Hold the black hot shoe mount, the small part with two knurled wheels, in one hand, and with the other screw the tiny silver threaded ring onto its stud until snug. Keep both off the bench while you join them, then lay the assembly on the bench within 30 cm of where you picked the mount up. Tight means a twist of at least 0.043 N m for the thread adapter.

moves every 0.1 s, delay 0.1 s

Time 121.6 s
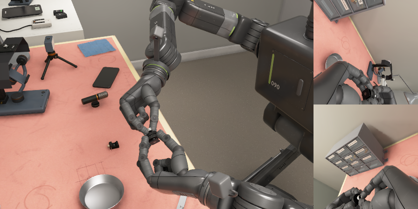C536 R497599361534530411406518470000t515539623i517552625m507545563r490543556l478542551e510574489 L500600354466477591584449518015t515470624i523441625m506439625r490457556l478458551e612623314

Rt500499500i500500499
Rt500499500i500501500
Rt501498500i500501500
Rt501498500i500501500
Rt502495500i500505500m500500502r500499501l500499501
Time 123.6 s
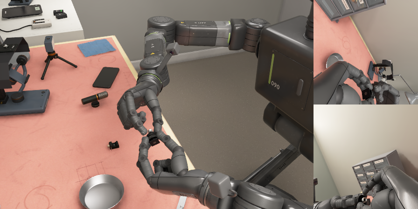C536 R498598361535531411425453454009t515530624i515564625m506544574r490540566l478539559e504603492 L500600354466477591584449518015t514470624i524441625m508439625r490457556l478458551e612623314

R500501502481484547500t500500501
R500500502482484547500
R500500502481484547500 Lt505476491m498511495
R501499502481484547500
R502500502482484546500
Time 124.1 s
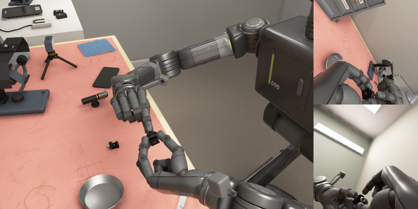C536 R497598361534531411499406467009t515530625i515563625m506544574r490540566l478539559e509626479 L500600354466477591584449518015t514470624i524441625m507439625r490457556l478458551e612623314

R502499502485486540500
R502498502488488531500 Lm500512494
R502498502493493518500
R502498502497497508500
hold
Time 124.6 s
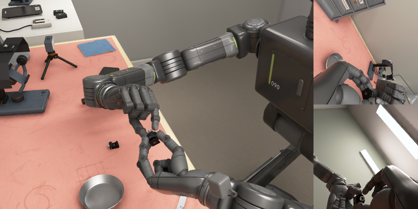C536 R498598361534530411557418495009t515530625i515563625m506544574r490540566l478539559e512616461 L500600354466477591584449518015t516470624i524441625m507440624r490457556l478458551e612623314

Lt502476491m499511495
hold
hold
hold
R500499502
hold
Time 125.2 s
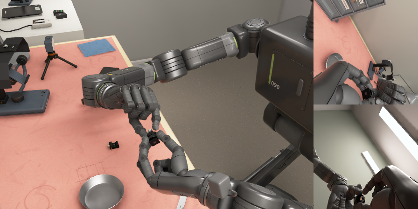C536 R498598361534530411559419495009t515530625i515563625m506544574r490540566l478539559e512616461 L500600354466477591584449518015t515470624i524441625m507440624r490457556l478458551e612623314

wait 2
Rt500504500i500498500
Rt500506500i500496500
R502498503t500506500i500495500
Rt500506500i501495500
Rt500501499i501495500
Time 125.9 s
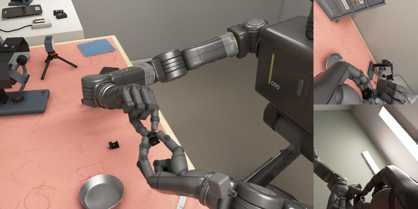C536 R497598361534530411559419495003t515534625i516560625m506544574r490540566l478539559e512616461 L500600354466477591584449518015t515470624i524441625m507440624r490457556l478458551e612623314

Ri500495500
R501499501t500500499
Rt501508498i501497498m500500499
Rt501513497i501493497m501500497r500500498l501500498
Rt502516496i502490496r500500497
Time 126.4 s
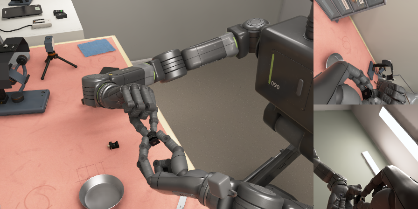C536 R498598361534530411559419495000t515535624i516556625m506544574r490540566l478539559e512616461 L500600354466477591584449518015t515470624i524441625m507440624r490457556l478458551e612623314

Rt502513496m500500497l501500497
Rm500500497r500500497
Rm500500497r500500497l500500498
Rm500500497l500500498
Rm500500497r500500497l500500498
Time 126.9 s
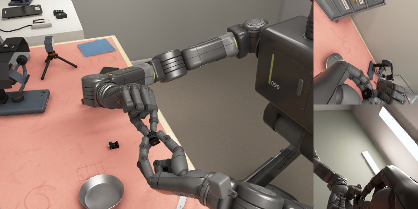C536 R497598361534530411559419495000t515537624i517556625m506544569r490540561l479539556e512616461 L500600354466477591584449518015t515470624i524441625m507440624r490457556l478458551e612623314

hold
R501499502501501498500m500500497r500501497l500501498
R501498502503503491500
R501498501506506483500
R501499501510509473500m500501498r499501498l500501498
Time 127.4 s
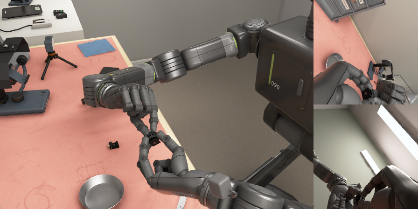C536 R497598361534530411552415491000t514537624i517555625m506544565r490541558l479540553e511619465 L500600354466477591584449518015t515470624i524441625m507440624r490457556l478458551e612623314

R501499501513511466500 Lt501476491
R501499502514513463500
R501498501514513463500m500500499r500502499l500501499
R501498501513513463500
R501498501513513463500
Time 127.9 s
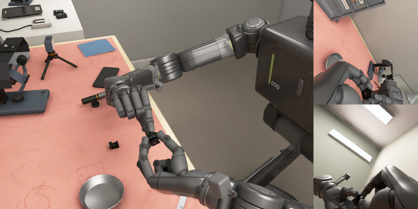C536 R497598361534531411494406465000t514537624i517555625m506545563r490542556l478542551e509626481 L500600354467477591584449518015t514470624i524441625m507439625r490457556l478458551e612623314

R501498501514513463500
R501498501514513462500
R500498501514513462500
R500499501514513464500t505512496
R499499501513511468500
